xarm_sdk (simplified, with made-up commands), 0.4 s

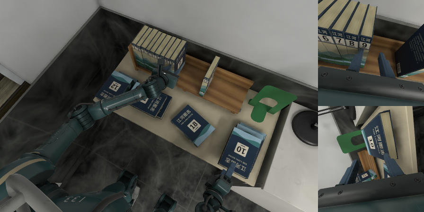R 411 -283 899, 89 -16 -42, -41 7 -91, 62. L 698 111 948, 86 -1 -51, -1 -100 0, 37. Base. Camera 262 -112 1695, 30 24 -92, 49 -87 -7
right.set_servo_cartesian([411.4, -282.8, 899.2, -114.8, -0.2, -99.9])
right.set_gripper_position(478)
left.set_servo_cartesian([697.9, 110.8, 948.3, -179.5, -59.6, -0.9])
left.set_gripper_position(284)
base.move(0.0, 0.0, 0.0)

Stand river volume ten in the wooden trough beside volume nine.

right.set_servo_cartesian([408.2, -282.8, 881.0, -109.1, -0.1, -99.9])
left.set_servo_cartesian([665.9, 108.8, 963.0, -179.5, -59.7, -1.0])
left.set_gripper_position(288)
base.move(0.0, -0.1, 0.0)
